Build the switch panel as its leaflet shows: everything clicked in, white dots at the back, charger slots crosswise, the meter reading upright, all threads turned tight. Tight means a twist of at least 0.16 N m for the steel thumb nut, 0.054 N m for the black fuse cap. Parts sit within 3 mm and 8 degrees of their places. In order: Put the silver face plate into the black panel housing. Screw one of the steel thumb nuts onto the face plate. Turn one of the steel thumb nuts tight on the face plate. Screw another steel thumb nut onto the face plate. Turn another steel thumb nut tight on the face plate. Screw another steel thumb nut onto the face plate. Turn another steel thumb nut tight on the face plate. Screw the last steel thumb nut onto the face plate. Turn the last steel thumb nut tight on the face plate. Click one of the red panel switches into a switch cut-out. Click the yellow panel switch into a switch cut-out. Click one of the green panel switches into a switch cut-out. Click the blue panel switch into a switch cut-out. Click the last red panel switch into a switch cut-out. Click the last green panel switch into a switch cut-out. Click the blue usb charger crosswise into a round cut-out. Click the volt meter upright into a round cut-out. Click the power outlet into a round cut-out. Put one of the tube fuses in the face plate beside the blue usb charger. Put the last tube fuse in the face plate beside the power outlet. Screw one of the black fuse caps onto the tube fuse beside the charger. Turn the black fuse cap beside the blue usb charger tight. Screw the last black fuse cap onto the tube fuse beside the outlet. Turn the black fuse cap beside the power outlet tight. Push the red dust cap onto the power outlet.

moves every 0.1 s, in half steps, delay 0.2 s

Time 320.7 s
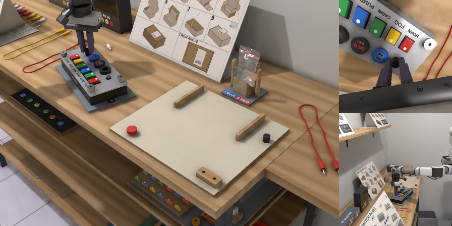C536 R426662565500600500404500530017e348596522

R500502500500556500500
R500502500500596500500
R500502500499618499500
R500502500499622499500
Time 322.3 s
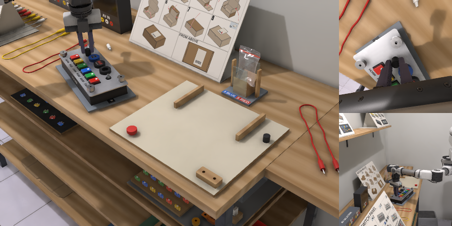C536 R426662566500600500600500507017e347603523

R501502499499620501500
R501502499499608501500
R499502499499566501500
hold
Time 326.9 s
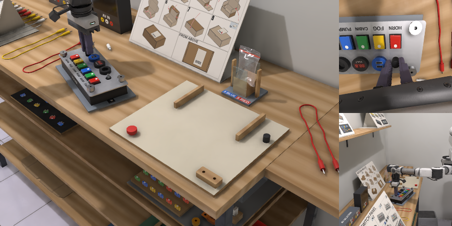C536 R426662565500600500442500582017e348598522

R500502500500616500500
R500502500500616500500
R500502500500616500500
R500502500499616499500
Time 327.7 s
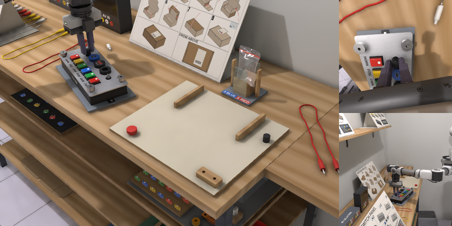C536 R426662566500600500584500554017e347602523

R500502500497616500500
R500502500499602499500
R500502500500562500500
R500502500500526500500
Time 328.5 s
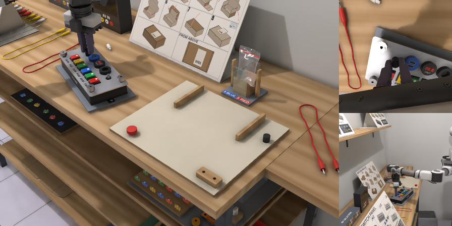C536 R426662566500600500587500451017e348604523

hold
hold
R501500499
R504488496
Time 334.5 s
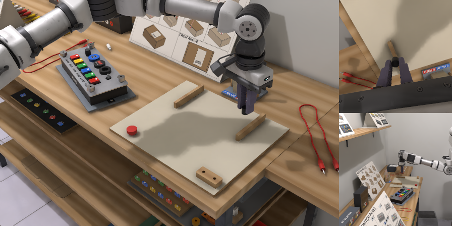C536 R536656476501600500433500575017e451591505

R376492576499412501500
R376492576500412503500e374486555
R377492577500410503500e372498548
R377494577499410501500e369506540
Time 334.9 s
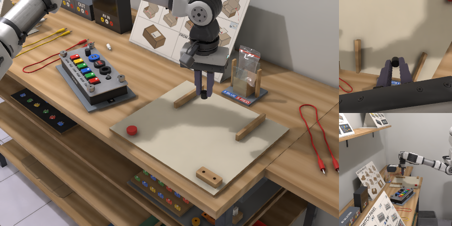C536 R511654490501600500403501526017e426583520

R377492575499412501500e365506528
R377492575499414501500e363502516
R376492576500414503500e366488501
R377492577501416501500
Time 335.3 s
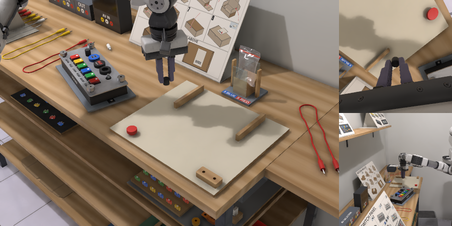C536 R486652505501600500406501466017e400583528

R380494574500420500500
R381500573500426500500
R399506562499440501500
R430516544500460503500
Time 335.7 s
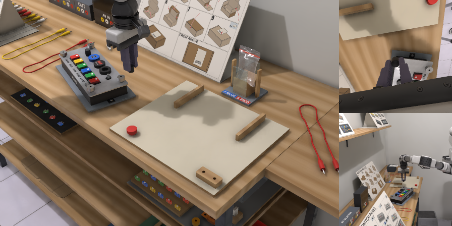C536 R462651520500600500440501420017e373580526

R463518523500478500500
hold
R496502502500498500500
hold
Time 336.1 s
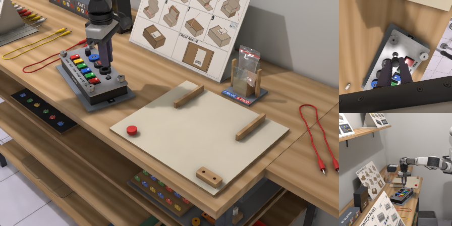C536 R447653530500600500468500405017e359579522

hold
R503514500500492500500
R503526500500484500500
R501530499500480500500e503512506
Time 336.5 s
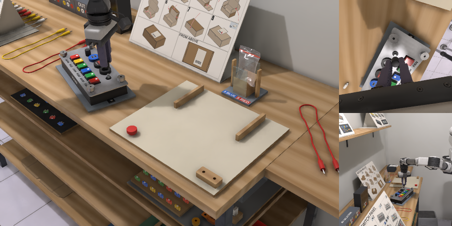C536 R446653530500600500469500405017e358579521

R500524500500480500500e502512504
R500520500
R500516500
R500514500
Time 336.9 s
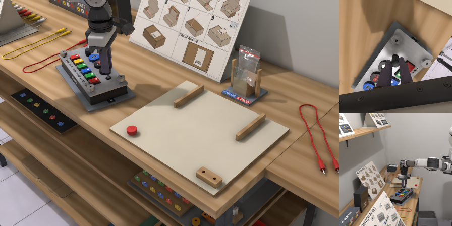C536 R446659530500600500483500402017e359581522

R500514500500508500500
R500510500500548500500
R500504500500594500500
R500506500500624500500
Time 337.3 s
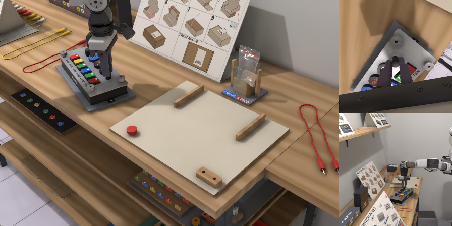C536 R446661530500600500479500402017e359582523

R500506500500630500500
R499506499497630500500
R499506499497630500500
R499506499497632500500
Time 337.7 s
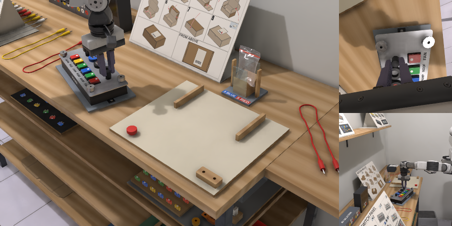C536 R447661530500600501414500449017e358587524

R497506500497632500500
R497506500497630500500
R497506500499630501500
R497506500499630501500
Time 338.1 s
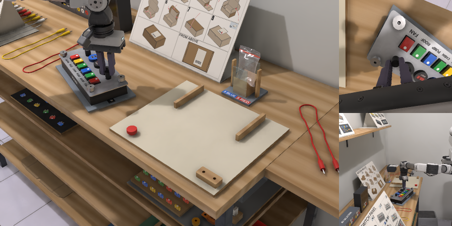C536 R447661530500600500407500536017e358591525

R497506500499632501500e500530506
R497506500497632500500
R497506500497630500500
R499506501499630501500
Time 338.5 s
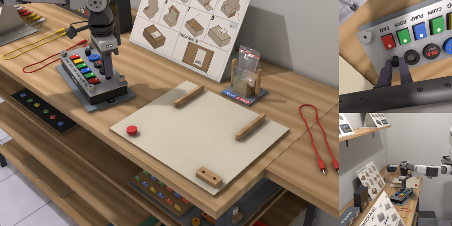C536 R447661530501600501470499595017e357596526

R499506501499630501500
R499506501499630501500
R499506501499630501500
R499506501499632501500
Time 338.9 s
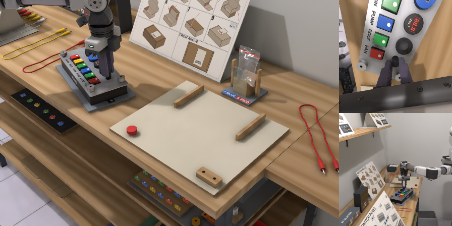C536 R447661530501600500555499583017e357600527

R499506501499632501500
R500506500499630501500
R500506500499630501500
R500506500499630501500
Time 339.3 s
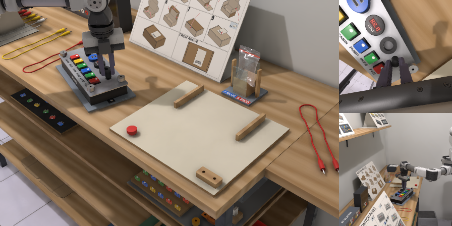C536 R447661530501600500600499508017e357603527

R500506500499630501500
R500506500499630501500e503522503
R500506500499624501500
R500506500499582501500
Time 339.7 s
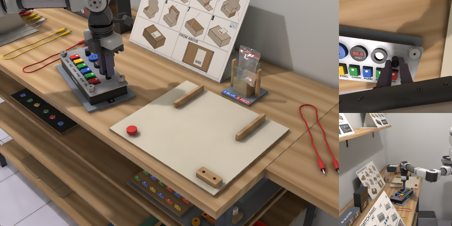C536 R447661530500600500569500428017e357605527

hold
R501506499500508500500
hold
hold
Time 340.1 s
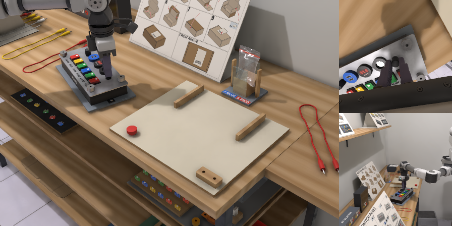C536 R446661530500600500529500404017e357607527

R501506499499500501510
R501506499499500501507
hold
hold
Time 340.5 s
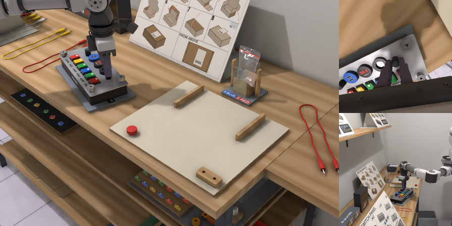C536 R446661530500600500528500404017e357607527

hold
hold
R499498501500476500500
R499498501501432499500
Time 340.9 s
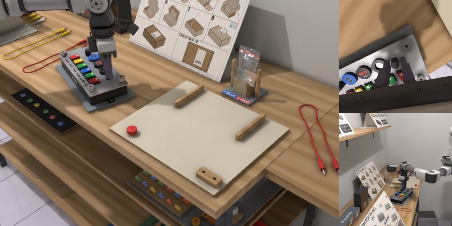C536 R447662530499600500528500404024e358607528

R499498501501398499500
R500498500500384500500
R500498500500382500500
R500500500501382501500
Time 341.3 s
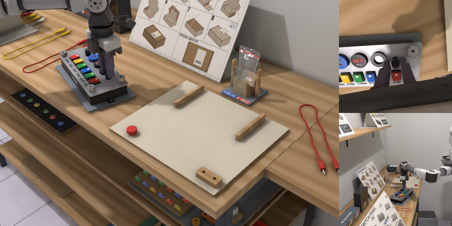C536 R446662530500600500570500429024e357606527

R500500500501384501500
R500500500501384501500e500494500
R500500500501382499500
R500500500501382499500
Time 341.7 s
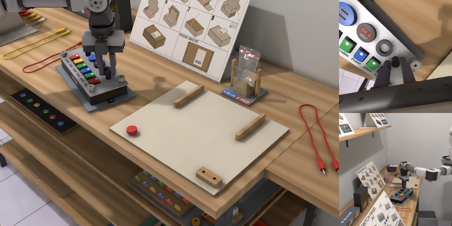C536 R447662530500600500600500502024e357603527

R500500500501382501500
R500500500501384501500
R500500500503384500500
R500500500501382499500
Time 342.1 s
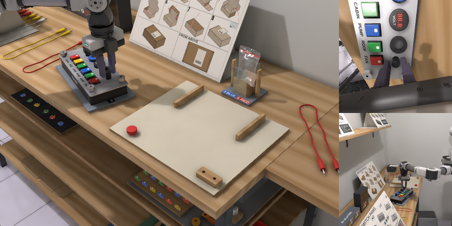C536 R446662530500600500567500574024e357601527

R499500501500382500500
R499500501500382500500e497490497
R500500500501382501500
R501500499503382500500
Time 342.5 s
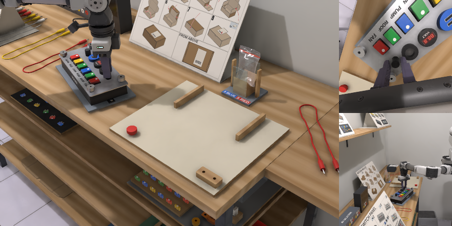C536 R446662530500600500492500600024e357598526

R500500500503408500500
R500500500500452500500
R500500500500486500500
hold
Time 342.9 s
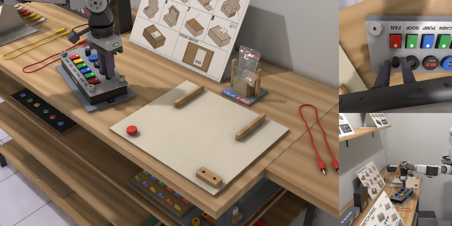C536 R446662530500600500429500570024e357595526

R500500500
R499500501500500500476
hold
R500500500
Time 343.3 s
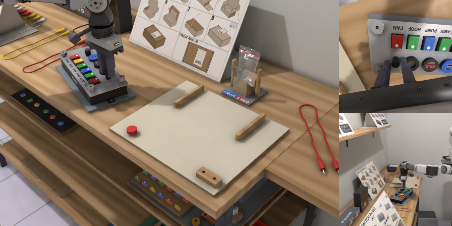C536 R447662530500600500428500569024e357594526

hold
hold
hold
R500500500500508500500
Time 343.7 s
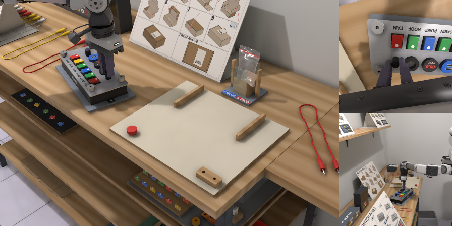C536 R447662530500600500427500569017e357594526

R500500500500546500500
R500500500499590499500
R500500500497616500500
R500500500497622500500
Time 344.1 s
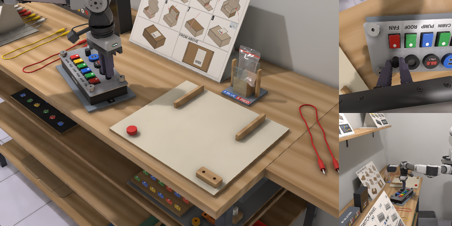C536 R447662530500600500443500582017e357595526

R500500500497622500500
R500500500499622499500
R500500500499620499500
R500500500497620500500
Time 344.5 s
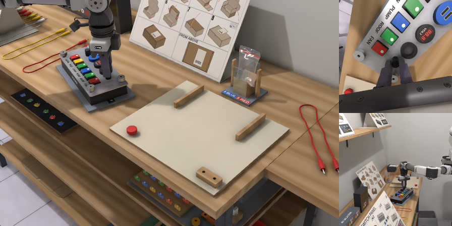C536 R447662530500600500523500597017e357598526

R500500500499622501500
R500500500499622501500
R499500499497622500500
R499500499497622500500
